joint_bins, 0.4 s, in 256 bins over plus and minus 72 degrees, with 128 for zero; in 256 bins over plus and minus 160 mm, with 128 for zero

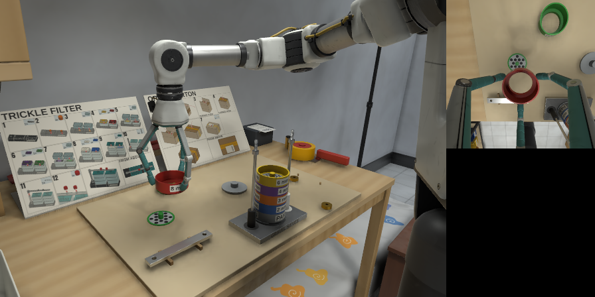R joints 58 59 -65 96 -107 89 9, 499 -292 957, 1 0 -100, -90 -43 -1, 78, tips 0 -45 199, 39 23 199, -40 23 200. Torso joints 483. Base. Camera 209 391 1301, 22 -92 -33, -97 -24 2

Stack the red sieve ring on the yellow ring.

122 154 131 147 137 122 124 92 128 128 128 128 128 128 128 128 128 128 128 128 128
